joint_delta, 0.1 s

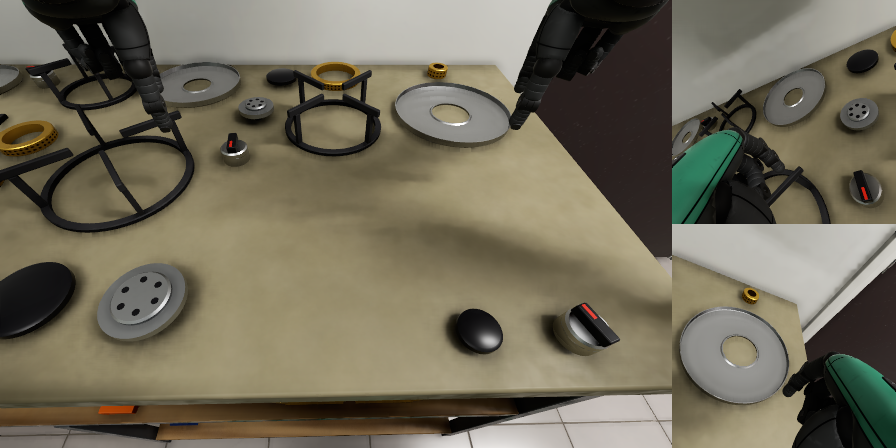R joints 102 56 -55 116 60 -106 73, 571 -229 109, 3 7 -100, 90 -43 0, 49, tips 15 1 124, 16 87 126, 6 44 75, -10 40 66, -21 39 60. L joints 107 50 -61 115 60 -107 76, 570 191 110, 3 -3 -100, -91 -40 -1, 49, tips 15 -2 125, 15 -87 125, 6 -44 75, -10 -40 66, -21 -39 60. Torso joints 89. Base. Camera 241 -2 282, 63 -2 -77, -2 -100 1

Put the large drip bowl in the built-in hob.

R477509516428506609442495t500506500i500494500m500500500r500501499l500500500 L509449483439502572461491t500495499i500505500m500500500r500500500l500500500 T499 B500500500
